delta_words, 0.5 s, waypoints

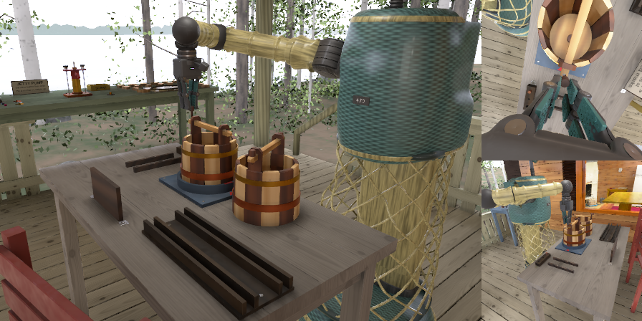R -173 234 1287, 0 100 0, -78 0 -63, 14. Base. Camera 1271, 0 32 95, 100 -1 0

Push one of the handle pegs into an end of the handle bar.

R right 1 down 10 close 6 B500500500
